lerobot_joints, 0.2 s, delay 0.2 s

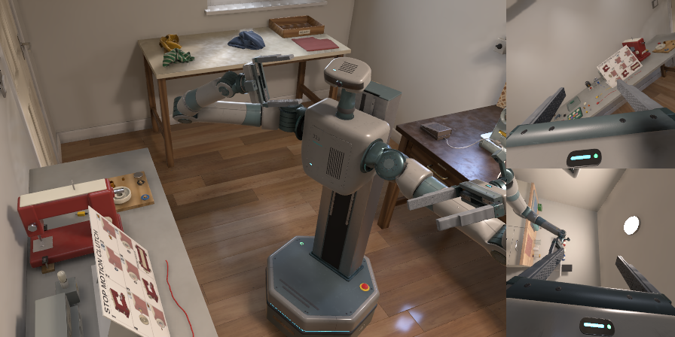R joints 90 47 -42 131 -34 16 71, 339 -29 611, -17 93 33, 3 -33 94, 128. L joints 36 80 28 103 -66 77 -32, 488 510 513, 81 -55 -22, -59 -70 -40, 128. Torso joints 584. Base. Camera 1283 722 1149, -58 -56 -59, -71 71 3
{"right_j1.pos": 89.7, "right_j2.pos": 47.1, "right_j3.pos": -41.8, "right_j4.pos": 130.8, "right_j5.pos": -34.3, "right_j6.pos": 16.1, "right_j7.pos": 70.8, "right_grip.pos": 100, "left_j1.pos": 35.7, "left_j2.pos": 79.8, "left_j3.pos": 27.8, "left_j4.pos": 102.7, "left_j5.pos": -66.5, "left_j6.pos": 77.3, "left_j7.pos": -31.8, "left_grip.pos": 100, "t1.pos": 584.2, "forward.pos": 0.0, "left.pos": 0.0, "turn_left.pos": 0.0}

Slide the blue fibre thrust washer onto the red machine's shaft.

{"right_j1.pos": 88.0, "right_j2.pos": 56.3, "right_j3.pos": -54.5, "right_j4.pos": 130.4, "right_j5.pos": -15.1, "right_j6.pos": -13.6, "right_j7.pos": 77.0, "right_grip.pos": 100, "left_j1.pos": 35.6, "left_j2.pos": 79.8, "left_j3.pos": 27.8, "left_j4.pos": 102.7, "left_j5.pos": -66.6, "left_j6.pos": 77.4, "left_j7.pos": -31.7, "left_grip.pos": 100, "t1.pos": 584.4, "forward.pos": -0.2, "left.pos": -0.1, "turn_left.pos": 0.0}
